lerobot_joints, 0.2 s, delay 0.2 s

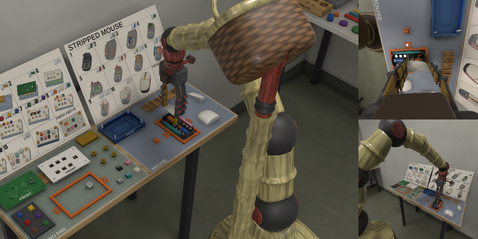R joints 7 17 23 84 -1 57 -106, 628 -81 75, -3 -1 -100, 99 17 -3, 62. Torso joints 46. Base. Camera -541 790 1327, 59 -46 -67, -57 -82 6
{"j1.pos": 7.4, "j2.pos": 17.0, "j3.pos": 23.3, "j4.pos": 84.1, "j5.pos": -1.1, "j6.pos": 56.9, "j7.pos": -106.4, "grip.pos": 47, "t1.pos": 46.1, "forward.pos": 0.0, "left.pos": 0.0, "turn_left.pos": 0.0}

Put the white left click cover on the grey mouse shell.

{"j1.pos": 5.3, "j2.pos": 16.3, "j3.pos": 24.5, "j4.pos": 86.0, "j5.pos": -0.4, "j6.pos": 55.0, "j7.pos": -105.7, "grip.pos": 42, "t1.pos": 46.1, "forward.pos": 0.0, "left.pos": 0.0, "turn_left.pos": 0.0}
